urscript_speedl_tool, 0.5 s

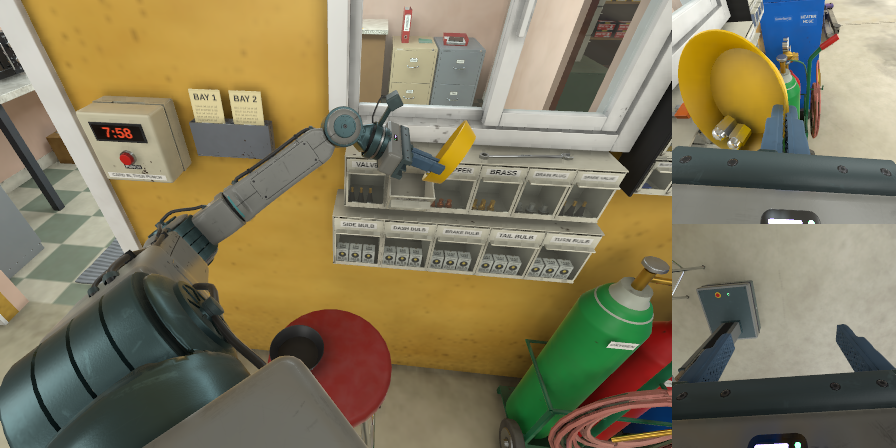R 563 152 -315, 0 100 0, 62 0 -78, 110. L 201 345 603, 93 38 -2, -9 16 -98, 3. Camera 1573, 0 63 77, 100 0 0

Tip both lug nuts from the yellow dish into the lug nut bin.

speedl(in_tool([0.000, -0.001, 0.000, 0.00, 0.00, 0.00]), a=5) # right
rq_move(0) # right
speedl(in_tool([-0.005, -0.016, -0.036, 0.03, 0.49, -0.22]), a=5) # left
rq_move(254) # left
